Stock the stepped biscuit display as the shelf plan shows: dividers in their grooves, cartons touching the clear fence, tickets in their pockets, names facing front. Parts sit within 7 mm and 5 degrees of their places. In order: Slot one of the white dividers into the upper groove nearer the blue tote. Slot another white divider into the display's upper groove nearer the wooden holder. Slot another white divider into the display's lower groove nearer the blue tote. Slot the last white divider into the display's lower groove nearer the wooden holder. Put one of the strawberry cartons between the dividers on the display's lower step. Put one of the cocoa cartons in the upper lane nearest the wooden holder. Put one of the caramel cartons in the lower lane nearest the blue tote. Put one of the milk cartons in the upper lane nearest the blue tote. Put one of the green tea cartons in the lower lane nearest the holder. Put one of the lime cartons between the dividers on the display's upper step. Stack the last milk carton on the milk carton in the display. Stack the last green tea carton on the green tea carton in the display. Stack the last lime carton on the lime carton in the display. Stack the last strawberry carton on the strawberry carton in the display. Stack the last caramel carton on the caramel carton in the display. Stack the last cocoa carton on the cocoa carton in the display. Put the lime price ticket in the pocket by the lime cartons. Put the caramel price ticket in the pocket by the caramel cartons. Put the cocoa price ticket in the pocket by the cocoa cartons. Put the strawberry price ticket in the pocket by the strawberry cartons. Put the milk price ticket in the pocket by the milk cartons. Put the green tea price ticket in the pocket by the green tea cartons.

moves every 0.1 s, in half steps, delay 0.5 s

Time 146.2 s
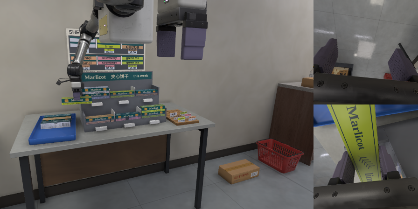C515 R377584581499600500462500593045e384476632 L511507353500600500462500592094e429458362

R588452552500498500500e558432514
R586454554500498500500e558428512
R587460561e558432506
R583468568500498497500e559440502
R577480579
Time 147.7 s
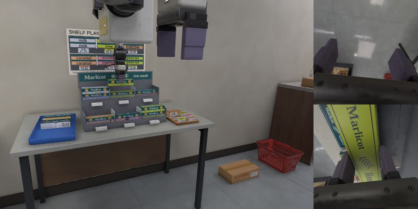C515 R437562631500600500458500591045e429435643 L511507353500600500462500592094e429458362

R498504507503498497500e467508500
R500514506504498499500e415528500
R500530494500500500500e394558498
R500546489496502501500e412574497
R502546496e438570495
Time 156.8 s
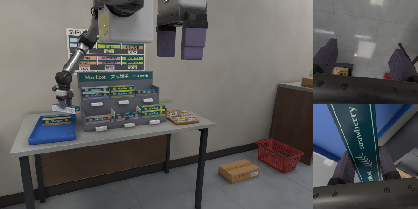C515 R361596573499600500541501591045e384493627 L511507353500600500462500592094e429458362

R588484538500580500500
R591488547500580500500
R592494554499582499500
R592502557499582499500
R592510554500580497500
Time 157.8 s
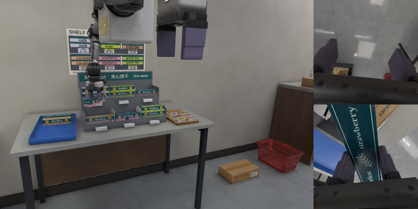C515 R407585581499600500595501469045e396479637 L511508353500600500462500592094e429458362

R595524543500530497500
R582522538500514500500
R561518527500504500500
R542512518
R520504509
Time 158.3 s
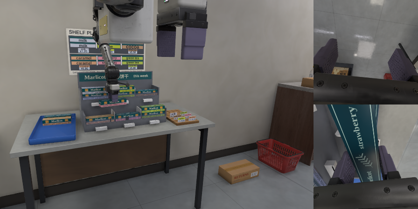C515 R432590594499600500554500416045e403482639 L511507353500600500462500592094e429458362

hold
hold
hold
R500510500
R500522497
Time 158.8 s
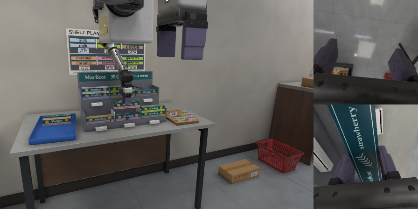C515 R452596602500600500542500409045e413488640 L511507353500600500462500592094e429458362

R502538496
R500546497
R500540500
R500526500
R499512501
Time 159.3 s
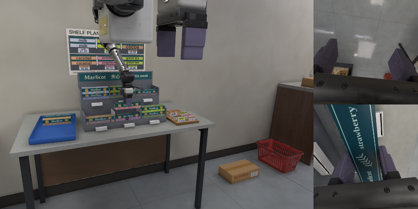C515 R452597603500600500542500409045e413489640 L511508353500600500462500592094e429458362

hold
hold
hold
R500502500499500501513
hold
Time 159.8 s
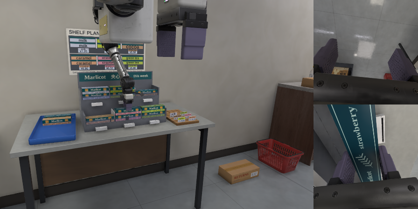C515 R453606602500600500542500409045e417495638 L511507353500600500462500592094e429458362

hold
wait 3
R499486499
R499460499
R485446495
R461448487
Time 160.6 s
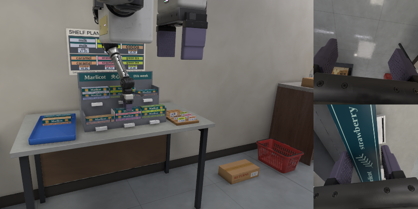C515 R453607602500600500542500409058e417496637 L511508353500600500462500592094e429458362

R434462477
R413480469500502500500
R402494466
R396502463500502500500
R396506463
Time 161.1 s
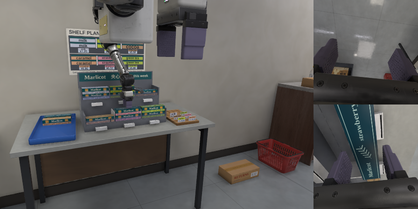C515 R452600602500600500542500409058e415491639 L511507353500600500462500592094e429458362

R398508462500502500500
R399508463
R398510464500502500500
R399510466
R399510466500502500500e472520482
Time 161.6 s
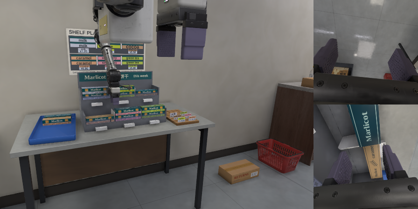C515 R429595594500600500541500409058e404485639 L511507353500600500462500592094e429458362

R399510466
R398510467500502503500
R398510473
R396512480500502500500
R394512490500504500500
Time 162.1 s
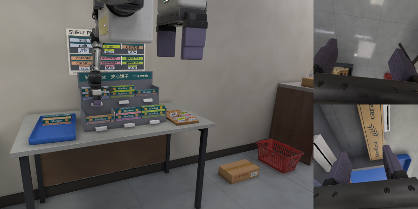C515 R402597585500600500540500408058e398487636 L511507353500600500462500592094e429458362

R392512500
R395512511500502500500
R396512521500502500500
R403514537
R412516555501502501500
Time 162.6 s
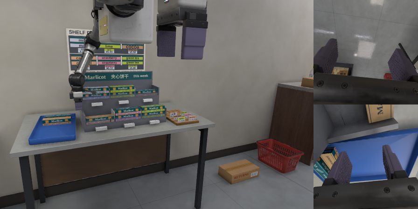C515 R375600578500600500538500408058e391494630 L511507353500600500462500592094e429459362

R424522568501502501500
R433530577500502500500
R448540568
R466554548
R484558526501500501500
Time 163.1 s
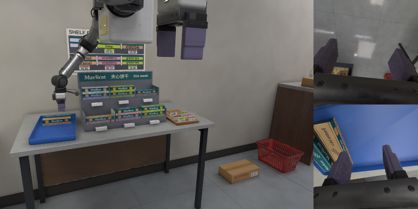C515 R347604582500600500536500407058e385499624 L511507353500600500462500592094e429459362

R495550510
R500530503
R501514501
hold
hold
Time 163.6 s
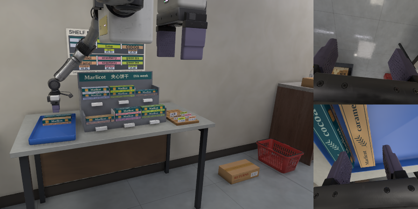C515 R331613599501600499535499406058e382506618 L511508353500600500462500592094e429459362

hold
R501516499
R502530496e494520476
R503536494
R499530499
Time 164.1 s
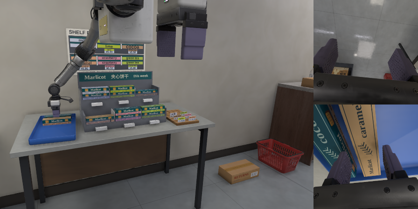C515 R331620600500600500535500406058e382512613 L511507353500600500462500592094e429459362

R500520503
hold
hold
hold
R500500500500500500481
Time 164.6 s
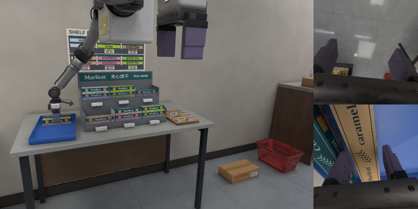C515 R331626600500600500535500406058e381515609 L511507353500600500462500592094e429458362

hold
hold
hold
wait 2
R499490499
R499474499
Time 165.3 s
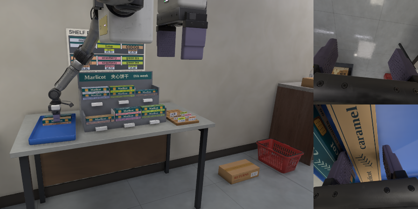C515 R331628600500600500535500406053e381518607 L511507353500600500462500592094e429458362

R503452497
R509432489
R522424471
R537426449
R552436435499498499500
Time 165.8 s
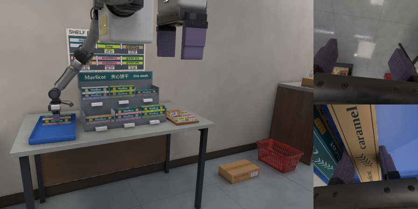C515 R331627600500600500535500406045e381517608 L511507353500600500462500592094e429458362

R557444430499496499500
R566450436
R574452444500496500500
R588460459
R597474475499496499500
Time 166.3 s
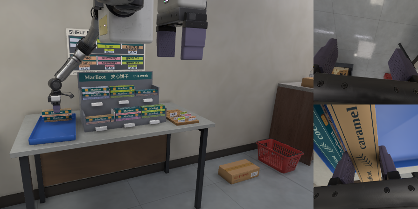C515 R337609592500600500535501406045e383503620 L511508353500600500462500592094e429458362

R602486489
R605494500499498499500
R606498507500496500500
R606498513
R604498517500498500500
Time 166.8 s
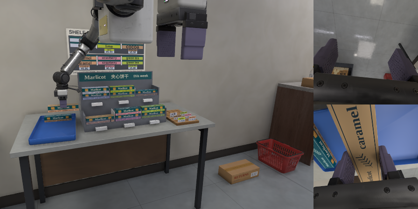C515 R356597578499600501538501407045e386494627 L511507353500600500462500592094e429458362

R603500519500498500500
R600502519
R590502517500498497500
R573502514e510500505
R551502510
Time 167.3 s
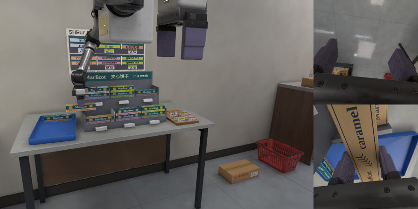C515 R384595578499600500540500409045e392489632 L511507353500600500462500592094e429458362

R530500505
R514500503
hold
hold
hold
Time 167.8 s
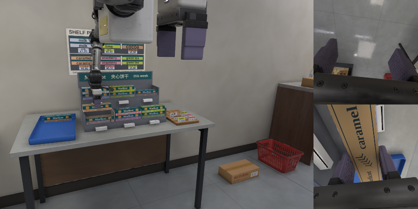C515 R407596582500600500542500409045e398488635 L511508353500600500462500592094e429459362

R500510497
R500522497
R500536497
R500546500
R500540500
R501526499
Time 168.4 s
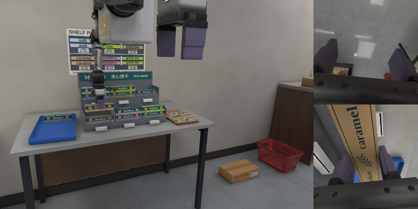C515 R410596583500600500542500409045e398488635 L511507353500600500462500592094e429459362

R500512500
hold
hold
R500500500500500500513
hold
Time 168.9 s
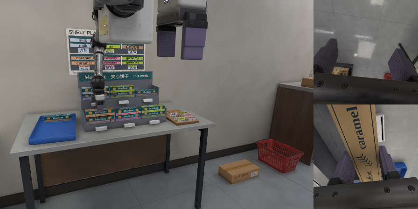C515 R410605582500600500542500409045e400496633 L511507353500600500462500592094e429459362

hold
hold
R500500500
hold
R500486500
R497460500
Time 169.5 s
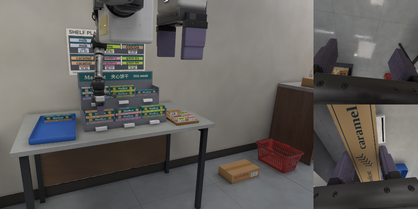C515 R410607582500600500542500409051e401497633 L511508353500600500462500592094e429459362

R482446498
R455448493
R425464485
R403482481
R392498481500502500500
R390506482
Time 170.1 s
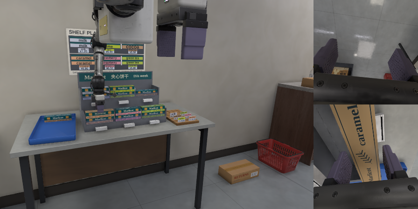C515 R410603582500600500542500409058e400494634 L511507353500600500462500592094e429459362

R390510485499502501500
R389510490499502501500
R388512495500504500500
R390512502
R392514514
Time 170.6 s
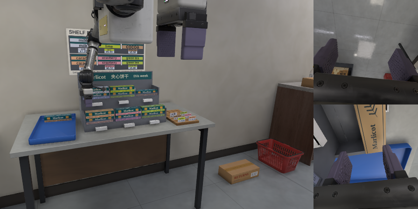C515 R390595579500600500541500409058e394488634 L511507353500600500462500592094e429459362

R396516529501502501500e472514477
R407518549
R426518573500502500500
R442518590500502500500
R446518597501502501500
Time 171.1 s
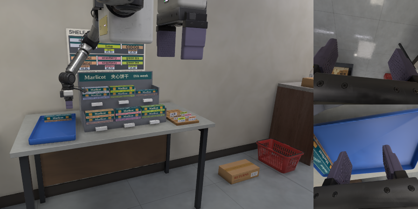C515 R360598577500600500539500408058e387494628 L511507353500600500462500592094e429459362

R448524596501502501500
R449532592
R457544579500502500500
R467556558
R482560533
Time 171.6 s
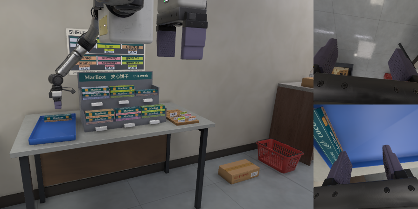C515 R338603593501600500537500407058e383496624 L511507353500600500462500592094e429459362

R495552513501500501500
R501534501
R503516500
hold
hold
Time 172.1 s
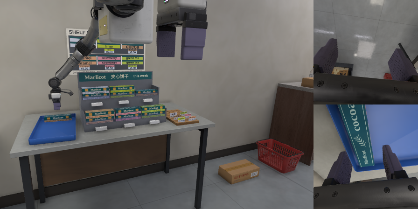C515 R326613615500600499536499407058e381506617 L511508353500600500462500592094e429459362

hold
R500516500
R499530499
R499538496500498500500
R499532499
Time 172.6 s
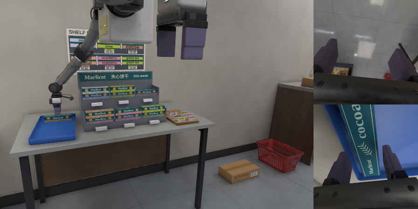C515 R325620617500600500536500407058e380514610 L511507353500600500462500592094e429459362

R500518500
hold
hold
hold
R500502500500500500481
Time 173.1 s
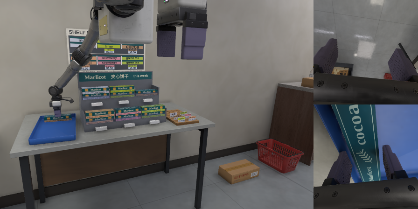C515 R325626616500600500537500407058e379519604 L511507353500600500462500592094e429459362

hold
hold
hold
hold
R500500500
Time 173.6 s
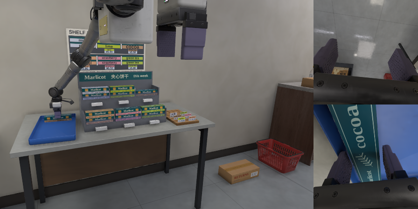C515 R325628616500600500537500407058e379521600 L511507353500600500462500592094e429459362

R500496500
R500480500
R500460500
R504438493
R511422479e507416581
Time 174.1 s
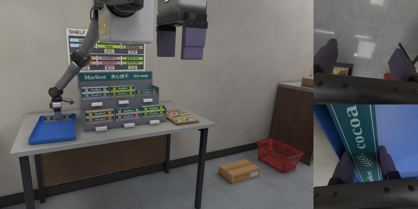C515 R325628616500600500536500407045e378522600 L511507353500600500462500592094e429459362

R525420457
R537426435
R549438418
R552442412
R554446411
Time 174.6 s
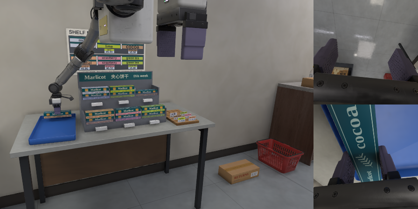C515 R326618615499600501537501407045e381514610 L511507353500600500462500592094e429459362

R556450414
R566456419499498499500
R576460426
R587462446
R597462469
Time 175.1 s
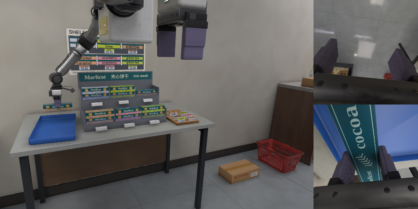C515 R337600596499600501537501407045e383495625 L511507353500600500462500592094e429458362

R602462497
R603464519500498500500
R602466533
R602468541
R600468546500498497500
